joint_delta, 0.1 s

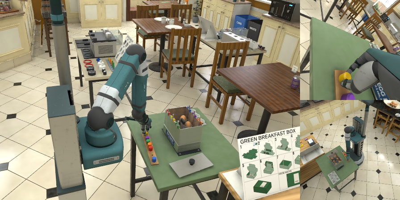R joints -39 45 134 -36 -5, 380 273 32, 3 -4 -100, 73 68 0, 7, tips 15 31 124, 16 63 125, 7 44 69. Torso joints 677. Base. Camera -90 -942 1033, 32 80 -51, 94 -34 5

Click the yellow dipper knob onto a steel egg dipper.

R500499500500500493t505538481i507464481m500500497 B500500500
